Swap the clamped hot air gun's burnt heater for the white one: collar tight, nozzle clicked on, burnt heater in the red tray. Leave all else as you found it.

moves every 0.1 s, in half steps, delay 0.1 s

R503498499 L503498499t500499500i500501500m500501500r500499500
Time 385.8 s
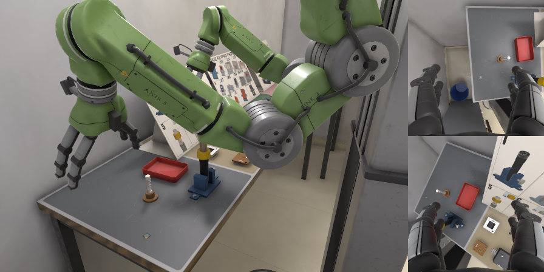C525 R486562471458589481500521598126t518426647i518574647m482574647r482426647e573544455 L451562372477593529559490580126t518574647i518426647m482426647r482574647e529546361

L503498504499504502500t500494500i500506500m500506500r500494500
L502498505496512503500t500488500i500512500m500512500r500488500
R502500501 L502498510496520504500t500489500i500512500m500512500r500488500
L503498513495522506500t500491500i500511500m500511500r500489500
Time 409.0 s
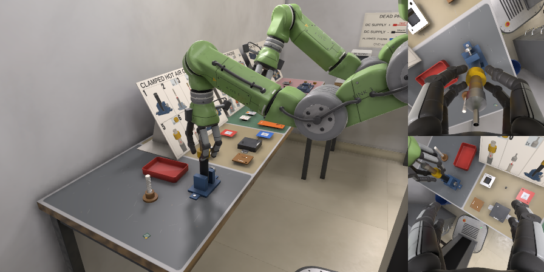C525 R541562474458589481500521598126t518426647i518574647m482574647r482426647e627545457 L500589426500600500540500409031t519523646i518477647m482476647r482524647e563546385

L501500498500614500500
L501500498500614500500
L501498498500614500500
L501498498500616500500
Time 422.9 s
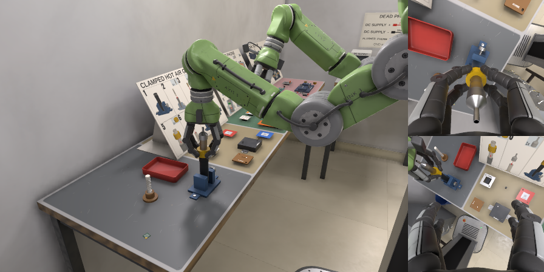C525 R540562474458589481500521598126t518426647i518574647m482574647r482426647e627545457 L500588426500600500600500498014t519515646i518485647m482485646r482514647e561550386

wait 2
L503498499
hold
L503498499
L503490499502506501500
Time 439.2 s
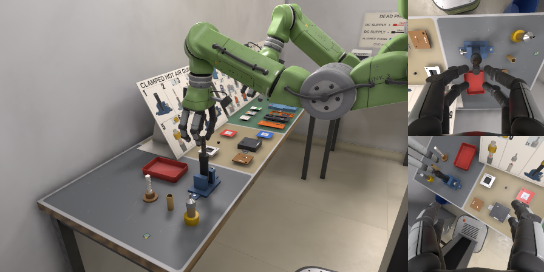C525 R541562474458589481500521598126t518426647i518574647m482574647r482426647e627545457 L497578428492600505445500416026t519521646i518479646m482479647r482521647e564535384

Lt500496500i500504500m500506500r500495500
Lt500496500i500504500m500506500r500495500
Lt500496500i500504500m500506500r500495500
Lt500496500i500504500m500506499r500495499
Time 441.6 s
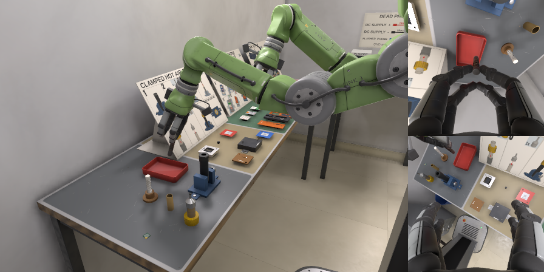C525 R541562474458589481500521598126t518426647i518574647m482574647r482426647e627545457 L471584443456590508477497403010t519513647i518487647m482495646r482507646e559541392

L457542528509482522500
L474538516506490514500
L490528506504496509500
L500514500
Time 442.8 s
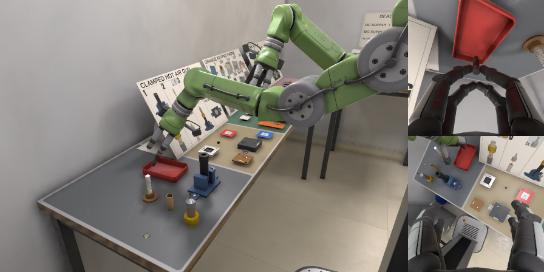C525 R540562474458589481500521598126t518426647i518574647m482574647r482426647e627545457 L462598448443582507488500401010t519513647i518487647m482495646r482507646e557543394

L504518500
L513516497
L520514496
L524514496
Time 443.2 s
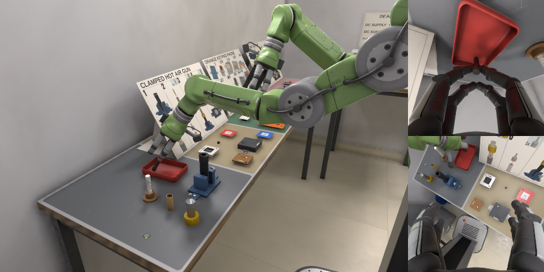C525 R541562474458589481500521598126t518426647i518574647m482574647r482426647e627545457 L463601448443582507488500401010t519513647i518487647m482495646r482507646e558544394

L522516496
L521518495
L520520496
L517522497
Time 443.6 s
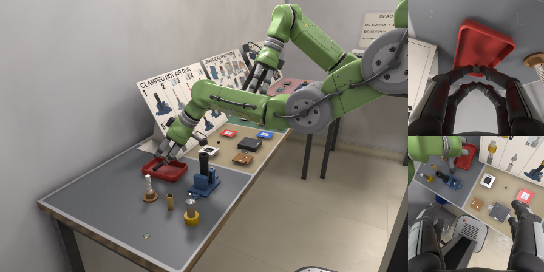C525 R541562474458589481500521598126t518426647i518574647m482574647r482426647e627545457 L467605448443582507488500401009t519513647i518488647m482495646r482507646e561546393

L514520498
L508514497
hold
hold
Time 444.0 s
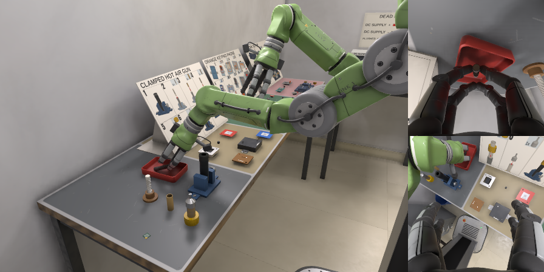C525 R541562474458589481500521598126t518426647i518574647m482574647r482426647e627545457 L470609448443582507488500401009t519513647i518488647m482495646r482507646e563548392

hold
L503498499t500497499i500505498m500504498r500496498
Lt500501500i500501500m500501500r500499500
Li500499500m500499500r500501500
Lt500501500i500498500m500498500r500502500
Lt500502500i500497500m500498500r500502500
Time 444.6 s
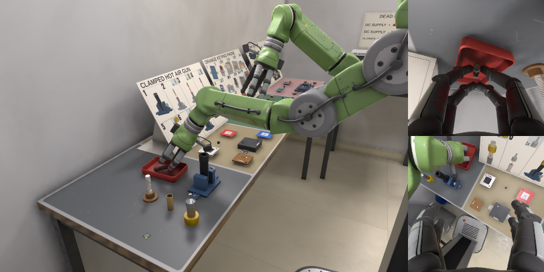C525 R541562474458589481500521598126t518426647i518574647m482574647r482426647e627545457 L470609448443582507488500401012t519514647i518487647m482494647r482509647e563548392

Lt500503500i500497500m500497500r500503500
Lt500506500i500494500m500488500r500509500
Lt500504500i500496500m500488500r500509500
Lt500502500
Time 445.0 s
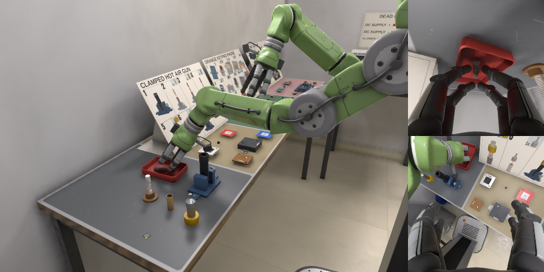C525 R541562474458589481500521598126t518426647i518574647m482574647r482426647e627545457 L470609448443582507488500401021t519519647i518482647m482488647r482514646e563548392

hold
L501490498
L501476498r500501500
L499458493499500497500
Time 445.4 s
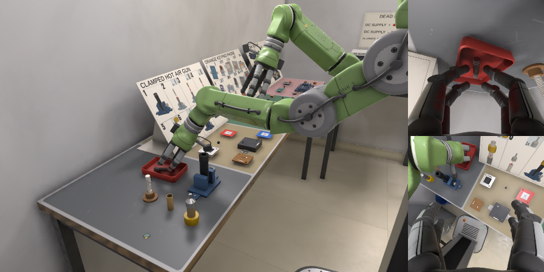C525 R540562474458589481500521598126t518426647i518574647m482574647r482426647e627545457 L470608448443582507488500401023t519520647i518481647m482481647r482519647e563548392

L494444481497502496500
L484440456497508492500
L474452427496516485500
L464462408496520480500
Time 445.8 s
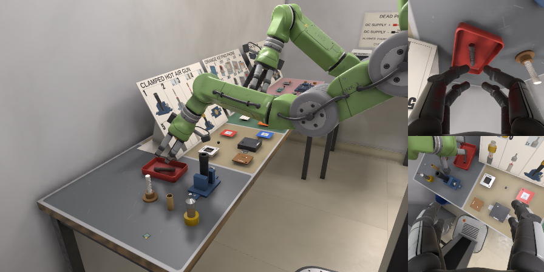C525 R541562474458589481500521598126t518426647i518574647m482574647r482426647e627545457 L469599443446584508486499401023t519520647i518481647m482481647r482519647e563547390

L460466397496522478500
L462468402495520479500
L466474416496516482500
L477488439496512487500
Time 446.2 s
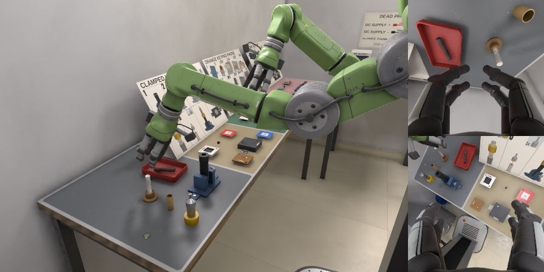C525 R540562474458589481500521598126t518426647i518574647m482574647r482426647e627545457 L460591422461591513469500405023t519520647i518481647m482481647r482520647e554542382

L488506465497508492500
L498514486
L501510494
hold
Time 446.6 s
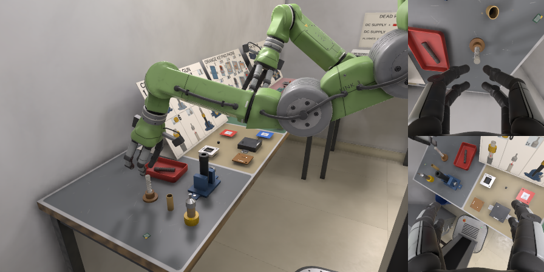C525 R540562474458589481500521598126t518426647i518574647m482574647r482426647e627545457 L458593415467593513465501406023t519520647i518481647m482481647r482520647e551541380

hold
L502498501
hold
hold
L502498501
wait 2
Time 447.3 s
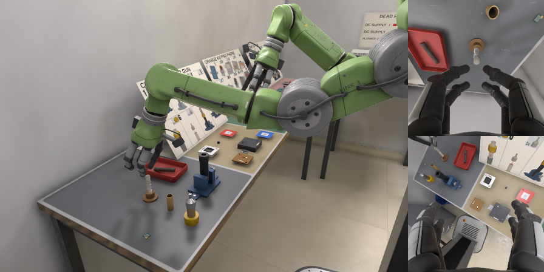C525 R540562474458589481500521598126t518426647i518574647m482574647r482426647e627545457 L458593416466593513465500406023t519520647i518481647m482481647r482520647e551541380

hold
L501512498
L501526498
L503544499
L503554499
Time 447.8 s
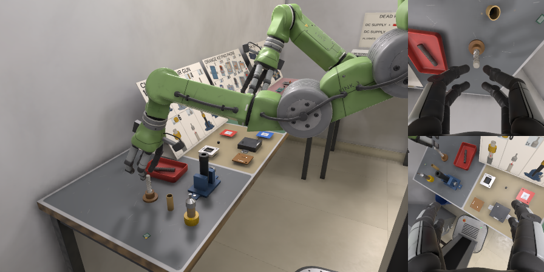C525 R541562474458589481500521598126t518426647i518574647m482574647r482426647e627545457 L458598416466593513465500406023t519520647i518481647m482481647r482520647e551542380

L503548499
L503532499
L501514498
hold
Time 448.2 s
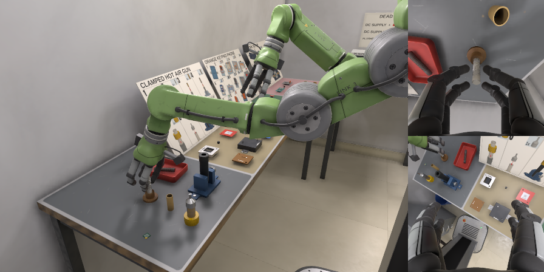C525 R540562474458589481500521598126t518426647i518574647m482574647r482426647e627545457 L458606415467593513465500406023t519520647i518481647m482481647r482520647e551543380

hold
hold
Lt500494500i500506500m500505500r500495500
hold
Lt500494500i500506500m500505500r500495500
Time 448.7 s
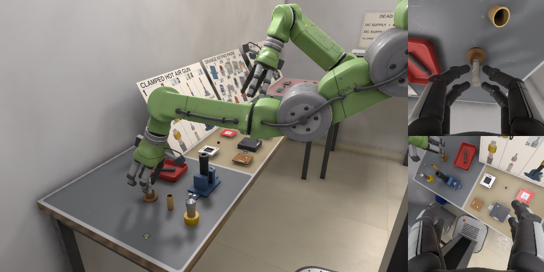C525 R540562474458589481500521598126t518426647i518574647m482574647r482426647e627545457 L458606415466593513465500406015t519515647i518484647m482484647r482517647e551543380

Lt500494500i500506500m500505500r500495500
Lt500494500i500506500m500505500r500495500
Lt500499499i500501499m500505500r500495500
Lm500506500r500495500
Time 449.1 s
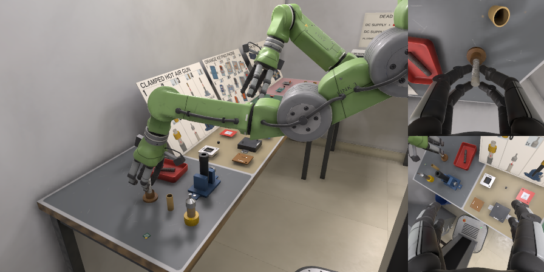C525 R540562474458589481500521598126t518426647i518574647m482574647r482426647e627545457 L458605415466593513465500406010t519512648i518486648m482488647r482512647e551543380

Lm500506500r500495500
Lm500505500r500495500
Lt500497499i500505498m500503498r500497498
Lt500493498i500510497m500507496r500493496
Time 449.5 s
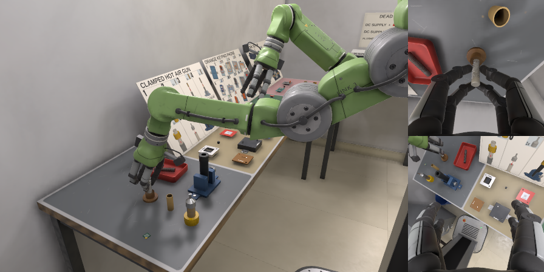C525 R540562474458589481500521598126t518426647i518574647m482574647r482426647e627545457 L458606415466593513465500406011t519513647i518486647m482494647r482507647e551543380

Lt500492497i500512496m500509495r500491495
L503492499t500492497
L502480501
L502464501
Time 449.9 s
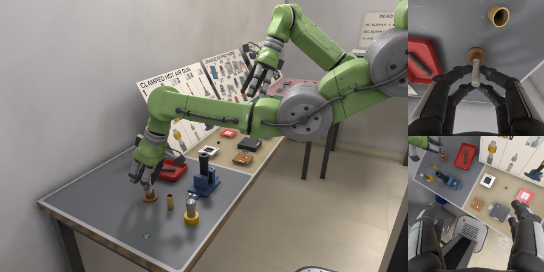C525 R540562474458589481500521598126t518426647i518574647m482574647r482426647e627545457 L458604415466593513465500406009t519512647i518487647m482494646r482506646e551543380

L504452500
L521444504498504499500
L543440513498508499500
L566440520500510500500
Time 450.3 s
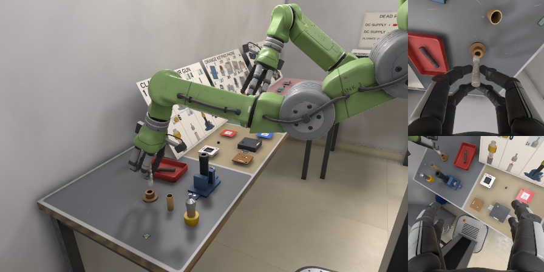C525 R540562474458589481500521598126t518426647i518574647m482574647r482426647e627545457 L462593417467593513463500407009t519512647i518487647m482494646r482506646e554543380

L583442526500512500500
L593444529499516497500
L595444530499516497500
L593444529501516498500
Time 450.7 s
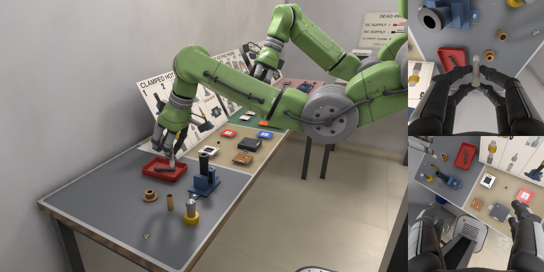C525 R541562474458589481500521598126t518426647i518574647m482574647r482426647e627545457 L480581422468593517454500411009t519512647i518487647m482494646r482506646e566544378

L589448527501514498500
L578462523499512497500
L558486518499510497500
L537508512
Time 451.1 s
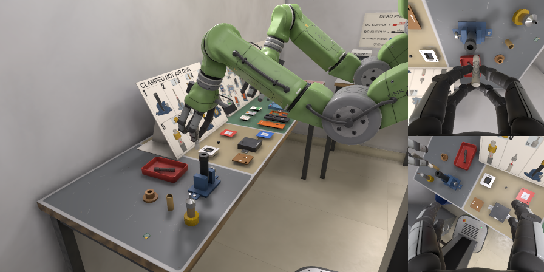C525 R541562474458589481500521598126t518426647i518574647m482574647r482426647e627545458 L494573427469593519447500415009t519512647i518487647m482494646r482506646e573544377

L516522504500504500500
L506522501
L503512499
hold
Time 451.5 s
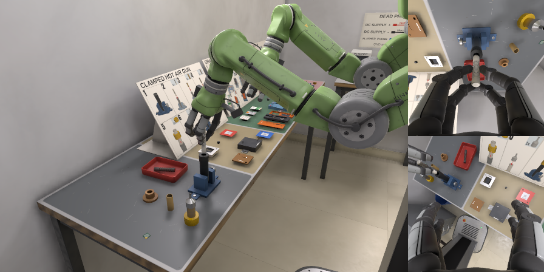C525 R540562474458589481500521598126t518426647i518574647m482574647r482426647e627545458 L497577428470593520445500417009t519512647i518487647m482494646r482506646e576546376

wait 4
L501500498
hold
hold
hold
L501502498
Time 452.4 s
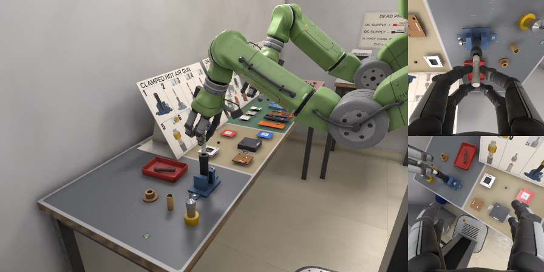C525 R540562474458589481500521598126t518426647i518574647m482574647r482426647e627545458 L497577428470593520445500417009t519512647i518487647m482494646r482506646e576546376

L501506498
L503506499
L503506499
L503504499
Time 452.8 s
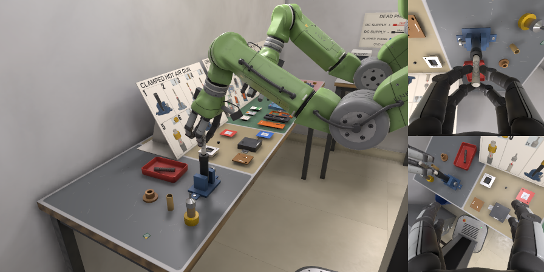C525 R540562474458589481500521598126t518426647i518574647m482574647r482426647e627545458 L497579428470593520445500417009t519512647i518487647m482494646r482506646e576546376

L501504498
L501504498
L503504499
hold
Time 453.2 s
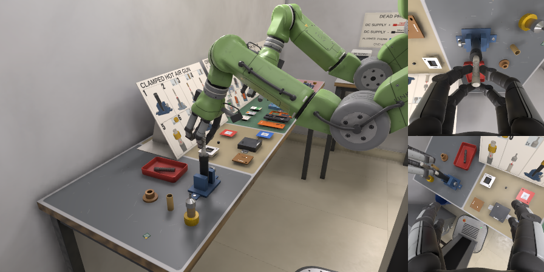C525 R541562474458589481500521598126t518426647i518574647m482574647r482426647e627545458 L497580428470593520445500417009t519512647i518487647m482494646r482506646e577547375

hold
hold
L501504498
L501508498
L501512498
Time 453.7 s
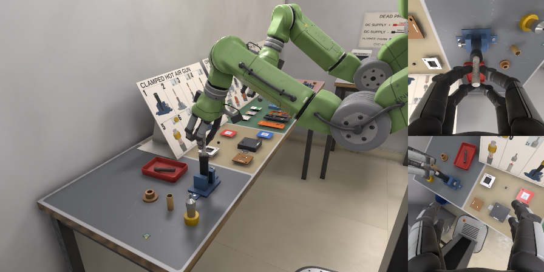C525 R541562474458589481500521598126t518426647i518574647m482574647r482426647e627545458 L497581428470593520445500417009t519512647i518487647m482494646r482506646e577547375

L501512498
hold
hold
hold
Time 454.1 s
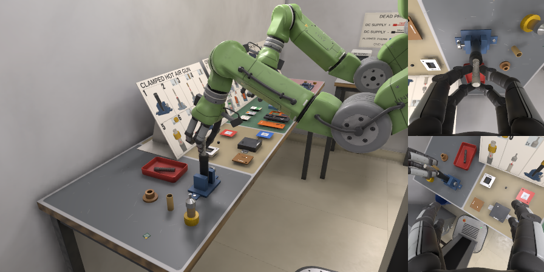C525 R541562474458589481500521598126t518426647i518574647m482574647r482426647e627545458 L497583428470593520445500417009t519512647i518487647m482494646r482506646e577548375

Lt500496498i500505498m500504498r500496498
Lt500499500i500501500m500501500r500499500
Lt500501500i500499500m500499500r500501500
Lt500502500i500499500m500498500r500502500
Lt500502500i500498500m500498500r500502500
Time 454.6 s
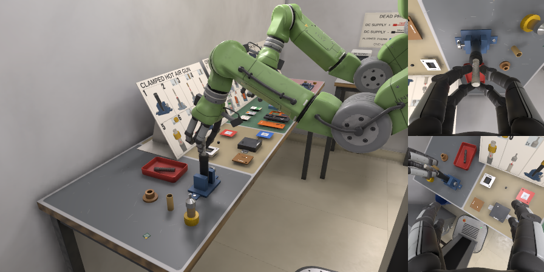C525 R541562474458589481500521598126t518426647i518574647m482574647r482426647e627545458 L497583428470593520445500417012t519513647i518486647m482493646r482508646e577548375

Lt500503500i500497500m500497500r500503500
Lt500508500i500492500m500488500r500511500
Lm500487500r500512500
Lt500504499i500496499
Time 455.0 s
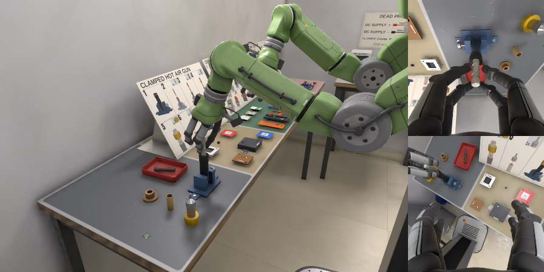C525 R540562474458589481500521598126t518426647i518574647m482574647r482426647e627545458 L497583428470593520445500417023t519519647i518481647m482487646r482514646e577548375

Lt500501500
hold
hold
L503492499
L502476501
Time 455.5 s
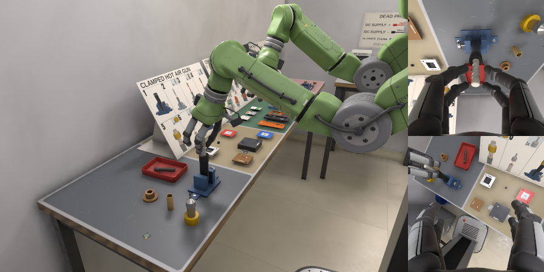C525 R541562474458589481500521598126t518426647i518574647m482574647r482426647e627545458 L497583428470593520445500417027t519522647i518479646m482479646r482521646e577548375

L502454501
L501430498
L496426494500498500500
L488442485500494500500
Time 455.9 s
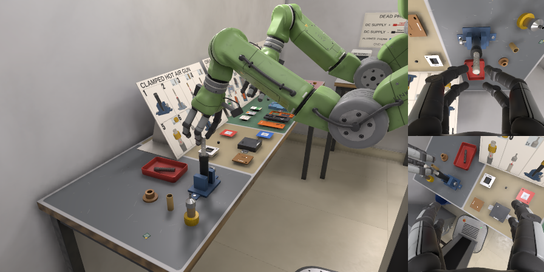C525 R540562474458589481500521598126t518426647i518574647m482574647r482426647e627545458 L497574428470593520445500417027t519522647i518479646m482479646r482521646e576545376

L473476469498490499500
L458514454499486497500
L446544442499482497500
L441558435499480497500
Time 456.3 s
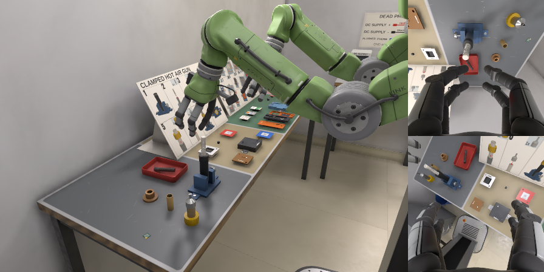C525 R541562474458589481500521598126t518426647i518574647m482574647r482426647e627545458 L492568422469594518450500413027t519522647i518479646m482479646r482521646e572543377

L441566435498480499500
L443570435498480499500
L452578444498482499500
L465586458500486500500
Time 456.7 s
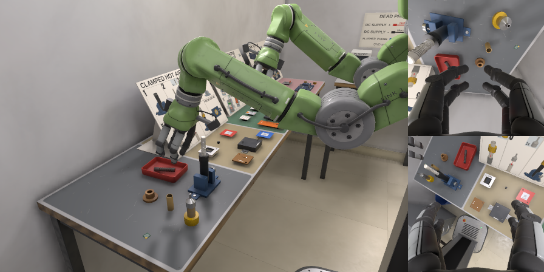C525 R540562474458589481500521598126t518426647i518574647m482574647r482426647e627545458 L479582409469594513463500407027t519522647i518479646m482479646r482521646e567546375

L479580474499492502500
L493560487
L499532497
L503514499
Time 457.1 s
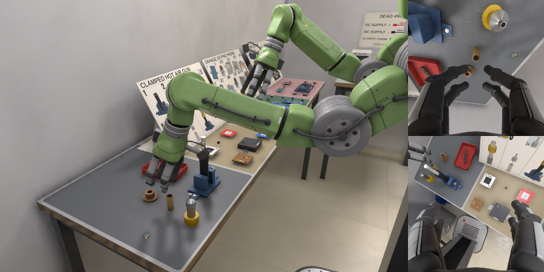C525 R540562474458589481500521598126t518426647i518574647m482574647r482426647e627545457 L473599403469595510469500405027t519522647i518479646m482479646r482521646e566549373

hold
hold
hold
L502508501
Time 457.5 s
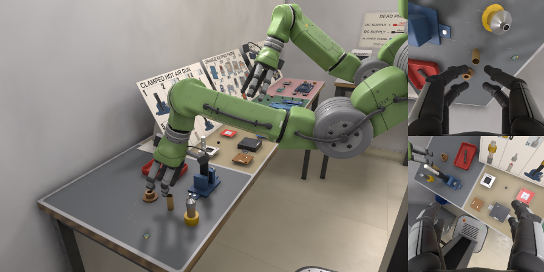C525 R541562474458589481500521598126t518426647i518574647m482574647r482426647e627545457 L474600403469594510469500405027t519522647i518479646m482479646r482521646e566549373

L502518501
L503528499
L503534499502498501500
L503530499
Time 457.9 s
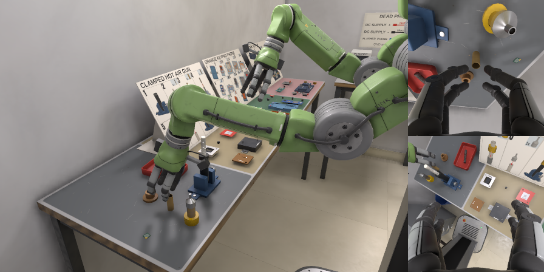C525 R540562474458589481500521598126t518426647i518574647m482574647r482426647e627545458 L474604403469595510469500405027t519522647i518479646m482479646r482521646e566550373

L503520499
L502510501
hold
hold
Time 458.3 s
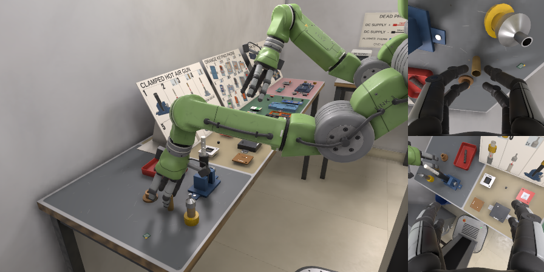C525 R540562474458589481500521598126t518426647i518574647m482574647r482426647e627545457 L474608403468594510470500405027t519522647i518479646m482479646r482521646e567551373

hold
Lt500494499i500504500m500504500r500496500
hold
Lt500495500m500504501
Lt500496500i500504500m500504500r500496500
Lt500496500i500504500m500505500r500496500
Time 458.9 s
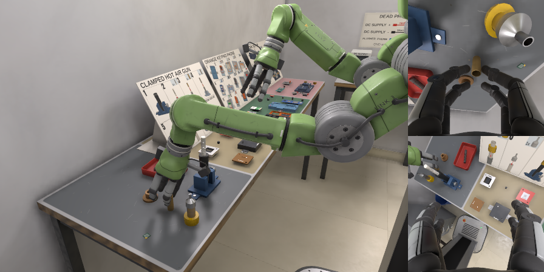C525 R540562474458589481500521598126t518426647i518574647m482574647r482426647e627545458 L474608403468594510470500405018t519516646i518482646m482482647r482517646e567551373

Lt500495500i500504500m500506499
Lt500501500i500499500m500505500r500496500
Lt500501500m500505500r500496500
hold
